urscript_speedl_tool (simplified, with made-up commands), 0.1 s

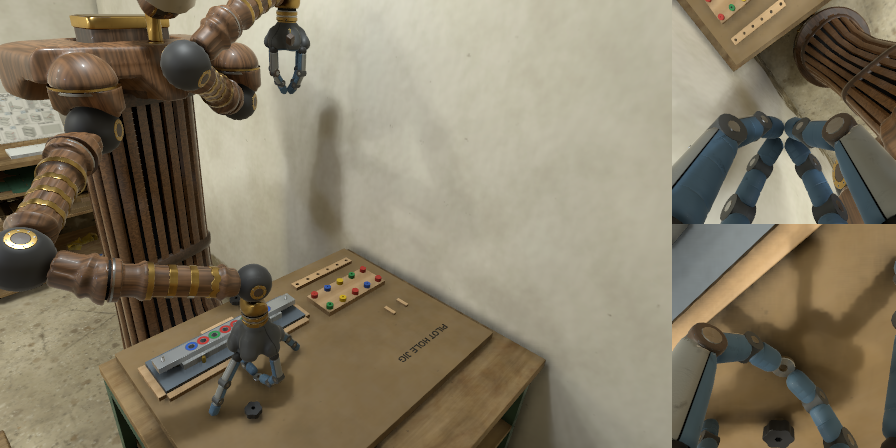R -153 833 766, 0 100 0, 78 0 -62, 16, tips 0 -18 162, 132 0 169, 0 18 162, -131 0 169. L -136 245 1351, 0 100 0, -57 0 -82, 10, tips 0 14 179, 14 0 178, 0 -15 179, -14 0 178. Base. Camera 867, 2 46 89, 100 -4 0

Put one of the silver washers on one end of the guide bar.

right: speedl(in_tool([-0.003, -0.009, -0.088, -0.01, -0.08, -0.17]), a=5)
right: rq_move(253)
right: set_thumb([0.000, 0.000, 0.000])
right: set_index([-0.014, 0.000, 0.007])
right: set_middle([0.000, 0.000, 0.000])
right: set_ring([0.025, 0.000, 0.016])
left: speedl(in_tool([0.000, 0.000, 0.000, 0.00, 0.00, 0.00]), a=5)
left: rq_move(242)
left: set_thumb([0.000, 0.000, 0.000])
left: set_index([0.000, 0.000, 0.000])
left: set_middle([0.000, 0.000, 0.000])
left: set_ring([0.000, 0.000, 0.000])
set_base([0.000, 0.000, 0.00])
